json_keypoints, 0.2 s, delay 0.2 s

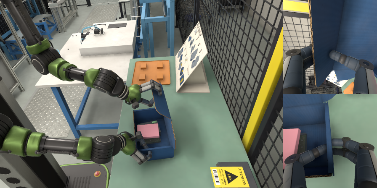R 558 -139 57, 71 3 -71, 4 -100 0, 4, tips 0 -11 128, 12 10 130, -12 10 130. L 631 8 246, 99 6 -14, -14 -1 -99, 0, tips 0 8 126, 12 -10 130, -12 -9 131. Base. Camera 581 -629 788, -4 77 -64, 99 -3 -10
{"right": {"points": [473.0, -142.4, 141.2, 557.4, -126.9, 56.5, 558.5, -150.6, 56.6], "thumb": [0.0, -10.5, 128.2], "index": [11.5, 10.2, 130.4], "middle": [-11.5, 10.4, 129.6]}, "left": {"points": [512.9, 0.3, 263.3, 630.0, 8.0, 236.5, 632.8, 8.2, 256.3], "thumb": [0.0, 7.7, 126.4], "index": [11.5, -9.5, 129.9], "middle": [-11.5, -9.0, 130.5]}, "base": [0.0, 0.0, 0.000]}

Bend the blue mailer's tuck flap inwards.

{"right": {"points": [472.3, -143.1, 141.1, 556.6, -128.9, 56.3, 557.5, -148.9, 56.3], "thumb": [0.0, 6.0, 115.9], "index": [11.5, -4.8, 121.3], "middle": [-11.5, -2.3, 122.2]}, "left": {"points": [514.8, 0.9, 218.8, 634.8, 8.0, 226.8, 631.8, 7.7, 246.6], "thumb": [0.0, -5.3, 118.1], "index": [11.5, 3.5, 120.9], "middle": [-11.5, 6.2, 120.2]}, "base": [0.1, 0.2, 0.000]}
